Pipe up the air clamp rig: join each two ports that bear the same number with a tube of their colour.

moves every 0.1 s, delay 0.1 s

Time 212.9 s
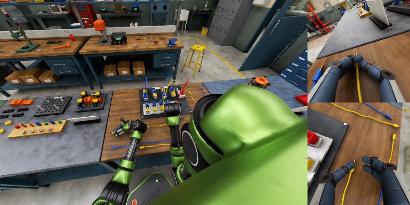C548 R548659357555583508548476416017t500482646i512516647m488517647e539657267 L430677339411543483501537593000t500507643i512500643m488486647e460648247 E462548

Lt500478487
Lm500530484
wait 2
L500500497
L500496497
R499499499500500498500 L500489497501500496500
R498499499501500496500 L501478498502500492500t500480489i500512493m500529485
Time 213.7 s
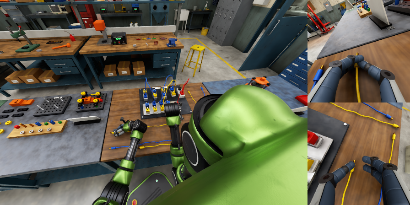C548 R548659357555583508548476416018t500482646i512517647m488517647e539657267 L430677338412544483501538593000t500506642i512503642m488485647e460648247 E462548

R497499499501500492500 L502472499503499485500t500486493i500508496m500525488
R495500500502500487500 L503470499504499476500t500491497i500503498m500521491
R494500501502500483500 L505472500505499469500m500520491
R492501501503500481500 L505475500506500465500t500487494i500506496m500522489
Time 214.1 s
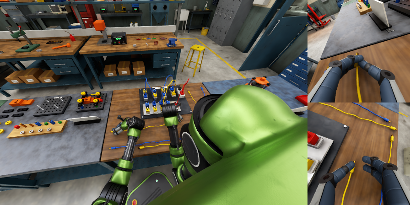C548 R548659357560580509547474416018t500482646i512517647m488517647e540657267 L431671338417553484504536593000t500507642i512502642m488486647e458648247 E462548

R492501501503500480500 L506479500507500464500t500483491i500509495m500524488
R491502501503500480500 L505483499508500463500t500480489i500511494m500527487
R492505501503499480500 L504486498508500464500t500478486i500513492m500529484
R492509500504499481500 L502488498508501466500t500477486i500513492m500530484
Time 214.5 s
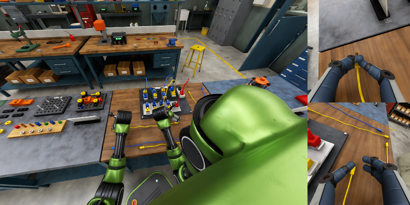C548 R546659358577563511540466415018t500482646i512517647m488517647e542657266 L433663338448585489517523596000t500507643i512502642m488486647e454648249 E462548

R494515500504499484500 L502490498506501471500t500482490i500510494m500527486
R495521500503500489500 L501493498504500479500t500487495i500506497m500524489
R497523500501500493500 L501496498503500487500t500493498i500501500m500519492
R499519499 Lt500494498m500518492
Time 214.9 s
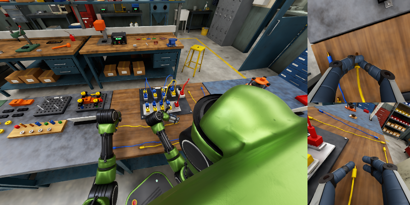C548 R544663358588546514533463413018t500482646i512517647m488517647e544656265 L435660338480598496523509597000t500507643i512503642m488486647e448648249 E462548

R500513499 Lt500492497i500501499
L500499499
hold
hold
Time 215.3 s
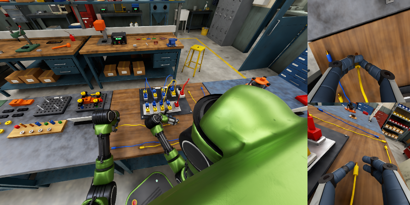C548 R544668358589544513532462413018t500482646i512517647m488517647e545656265 L435660338485599498524506597000t500508644i512502643m488486647e447648248 E462548

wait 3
L500500499
hold
hold
R500502498501498500500t500501500i500499500m500499500 L500500499
R500506497501496500500
R500511497501493500500
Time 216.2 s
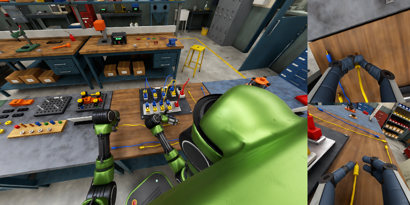C548 R544668358589544514532462413018t500482646i512517647m488517647e545656264 L435660338485599498524506597000t500508644i512502642m488486647e447648248 E462548

R500514496500492500500
R500515497500493500500
R500513497
R500511499
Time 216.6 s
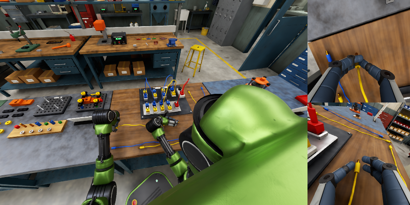C548 R543673358588544521539462416016t500483646i512516647m488516647e548655260 L435660339485599498524506597000t500508644i512502642m488486647e447648249 E462548

R500510499
R500509499
R500507499
hold
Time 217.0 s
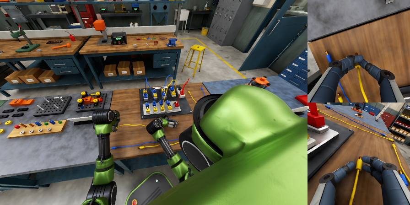C548 R543676358587543523540462417016t500484645i512516647m488516647e549655259 L435660339485599498524506597000t500508644i512502642m488486647e447648248 E462548

hold
Rt500498501
R500504497499500501500t500497501
hold
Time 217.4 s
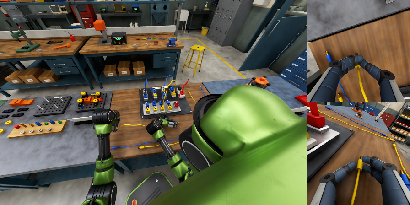C548 R543677359587543523540463416014t500485645i512516647m488516647e549655259 L435660339485599498524506597000t500508644i512502642m488486647e447648249 E462548

Rt500496501
R500503497t500503501i500494500m500495500
hold
R501502497t500504501i500494500m500495500
Rt500499500i500494499m500499499
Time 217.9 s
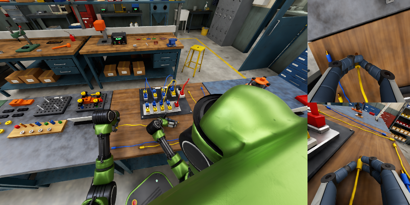C548 R543677358587543523541463416009t500488645i512512647m488514647e549655259 L435660339485599498524506597000t500508644i512502642m488486647e447648249 E462548

Ri500494500 L501499499
Rt500502500i500499500m500497499
Rt500514494i500492496m500488496
Rt500525487i500483490m500479491
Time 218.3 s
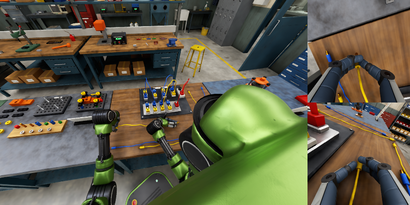C548 R543677358587544523541463416005t500488645i512507647m488514647e549655259 L435660339485599498524506597000t500508644i512502642m488486647e447648249 E462548

R500499499t500531480i500478487m500471486
R501495499t500527483m500470485
R500486499t500524484i500486491m500469483 Lm500519491
R499473500500500501500t500518489i500490494m500471485 L501498500
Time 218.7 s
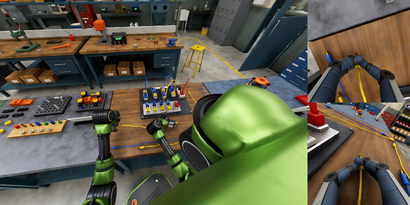C548 R543677358587544523541463417000t500495642i512498642m488515648e549655259 L435660339485599498524506597000t500508644i512502642m488486647e447648249 E462548

R494459503501501504500t500513494i500494497m500475489 L504497502500501499500
R488447508501502508500t500507497i500498499m500480491 L508495505500502498500
R480437513501502514500t500507498i500499500 L514491509499503496500
R473431517501502519500t500508497i500498499 L519487513499504494500
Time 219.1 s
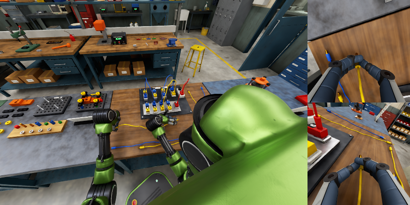C548 R542666359585547522541465416000t500494643i512499643m488515648e547656262 L436660339486599498525506597000t500508644i512502642m488487647e447647250 E462548

R468427520501500523500 L524484517499504493500
R466426522502497526500m500482492 L528482519500505491500
R466426524503495527500t500511495i500496498m500480492 L532480521500506491500
R468427528505494528500t500515493i500494497m500478490 L536477524499506490500
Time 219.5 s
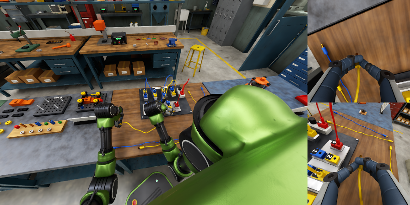C548 R532643365572566522548476416000t500493644i512500643m488515647e535657281 L444655345493600497529505595000t500508644i512502642m488487647e448644256 E462548

R470431535506495528500t500514493 L540475526499507489500
R473436544506495528500t500509496i500498499m500481492 L543473529498507488500
R477445554504496527500 L546473531499507487500
R480455563501495526500 L547472533499507487500
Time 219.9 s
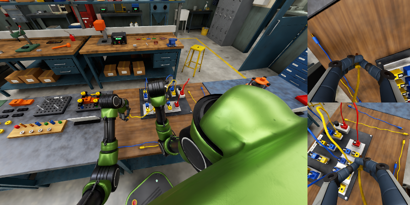C548 R521621377546584530557498418000t500493644i512499643m488515648e523650308 L457648353504600496537502593000t500508644i512502642m488487647e450637266 E462548

R483468570496495525500t500511495i500496498m500480491 L549472533500507487500
R486481576492494524500t500514493i500494496m500477489 L549473533500507487500t500490496i500504498m500520490
R485496578488492524500t500517491i500491495m500475487 L549475531501506488500t500487494i500506497m500522489
R481509578485490524500t500520489i500490494m500472486 L548478530502506488500t500484492i500508495m500525487
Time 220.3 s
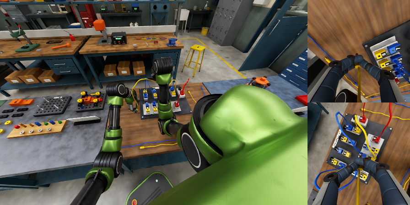C548 R514610396522593531560512421000t500493644i512499643m488514648e523636332 L471640363516598494544498590000t500508644i512502642m488487647e453627276 E462548

R473520572483489524500t500522487i500488493m500470484 L545482528502505488500t500481490i500510494m500527486
R464530564482488525500t500525485i500486492m500468482 L541487526502504488500t500478488i500512493m500529484
R455538553482488524500t500524485 L537492524502503488500t500476486i500513492m500531482
R449545542482488524500i500487492m500467481 L532498521502502489500
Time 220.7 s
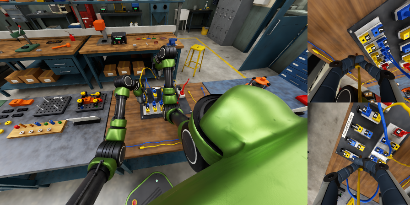C548 R505614423491599511566515426000t500494643i512497642m488514647e529624346 L488633374531595493549491587000t500508643i512504641m488487646e456617284 E462548

R449550531484490522500 L528506517502501491500t500479489i500510494m500530484
R455553521487493519500 L522516513502500493500t500480490m500529484
R466554512490496514500 L516526509501500495500t500486493i500505497m500525487
R478552505494498509500 L510533505501500496500t500491497i500501500m500521490
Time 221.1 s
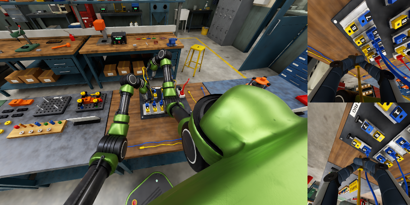C548 R489628435466594489571517431000t500494643i512497641m488514647e529617351 L498634381540591494549484585000t500508643i512504641m488487646e459612287 E462548

R487548501 L504535501t500493498i500499500m500519491
R494541499 L501534499t500488494i500501500m500514495
R497531498t500519490i500491495m500470484 L500528498m500514495
R499521497t500513494i500495497m500474487 L500519498
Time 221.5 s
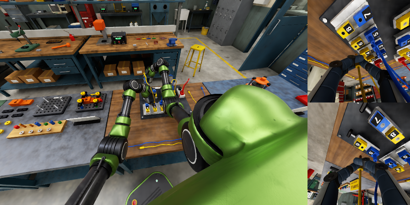C548 R483644437459590483570519432000t500494643i512497641m488514647e528618351 L501646383544590494549482585000t500509644i512503642m488487646e459614286 E462548

R500513498t500507498i500499500m500479490 L500511498
Ri500499500
hold
R500499498
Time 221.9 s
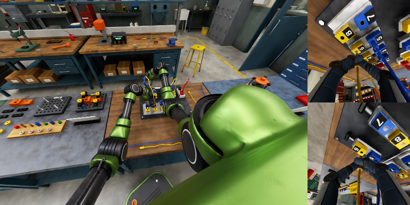C548 R483650437459590483570519432000t500492645i512498643m488514647e529619349 L501651383544590494549482585000t500507643i512502643m488486647e459615285 E462548

Rt500510495m500481491
hold
hold
hold
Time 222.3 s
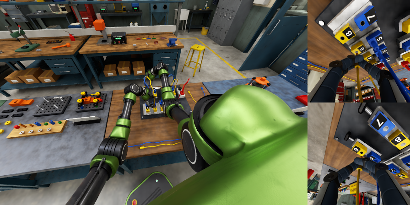C548 R483650437459590484570519432000t500492645i512498643m488513647e529619349 L501651383544590495549481585000t500507643i512502643m488486647e459615285 E462548

hold
L499498498
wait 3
R500502498 L502504497
R500506499 L504508496
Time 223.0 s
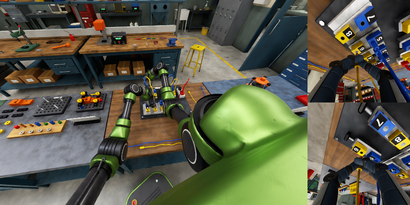C548 R483650437459590484570519432000t500492645i512498643m488513647e529619349 L501651383544590495549481585000t500507643i512502643m488486647e459615285 E462548

R500509499 L505509495
R500509499 L504507496
R499508498 L503504497
R498506497 L503503497
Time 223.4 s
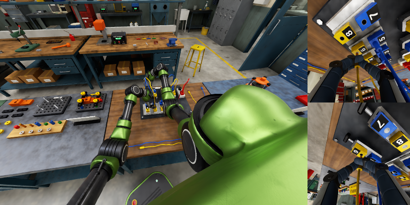C548 R483652437459590484570519432000t500492645i512498643m488513647e529620349 L502654382544590494549482585000t500507643i512502643m488486647e459616284 E462548

R497504497 L503503497
R498503497 L502503497
R498503497 L501503498
R498503497 L499503499
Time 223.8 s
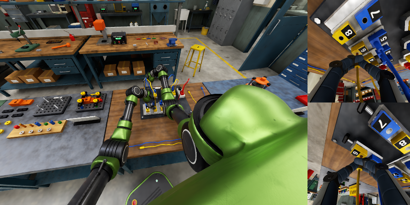C548 R482655437459590483570519432000t500492645i512498643m488513647e528620349 L503655382544590495549482585000t500507643i512502643m488486647e460617284 E462548

R499503497
R500503498 Lt500486493i500505497m500519492
R501503499 Lt500483491i500507496m500521491
Rt500513494i500496497m500479490 Lt500480488i500510494m500524489
